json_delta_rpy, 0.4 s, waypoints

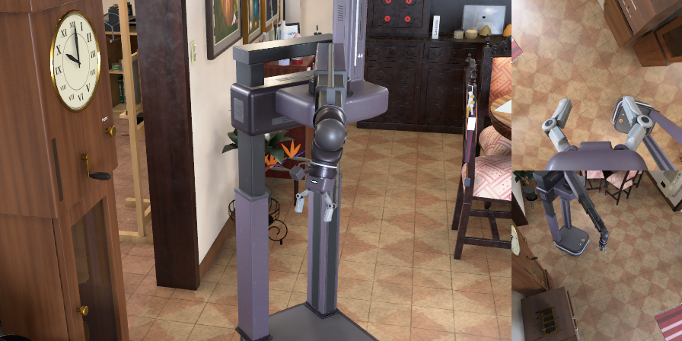R 675 -528 1252, 11 -32 -94, -96 -30 -1, 70. Camera 1808 -1372 1935, -79 48 -37, 53 85 -1

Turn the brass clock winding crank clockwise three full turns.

{"arm": {"position": {"x": -107.4, "y": -67.5, "z": 0.6}, "rotation": {"roll": -0.1, "pitch": 0.2, "yaw": -25.5}}}
